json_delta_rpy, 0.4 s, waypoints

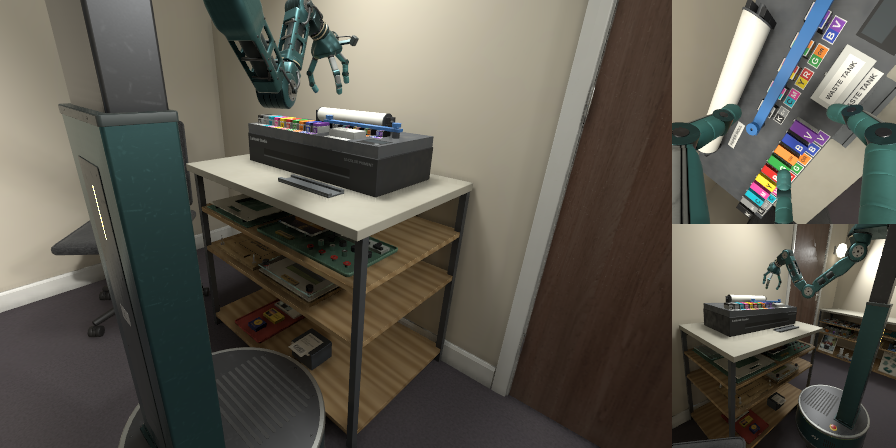R 582 186 1080, 31 0 -95, -95 1 -31, 106, tips 0 -61 152, 53 31 152, -53 31 153. Base. Camera -306 -684 1107, 67 64 -38, 70 -72 2

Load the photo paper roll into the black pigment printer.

{"arm": {"position": {"x": -1.5, "y": -1.3, "z": -0.1}, "rotation": {"roll": -0.1, "pitch": 0.2, "yaw": 0.0}, "thumb": {"thumb_x": 0.0, "thumb_y": -0.2, "thumb_z": 0.0}, "index": {"index_x": 0.2, "index_y": 0.3, "index_z": 0.0}, "middle": {"middle_x": -0.3, "middle_y": 0.3, "middle_z": 0.0}}, "base": {"forward": 0.1, "left": 0.0, "turn_left": 0.0}}
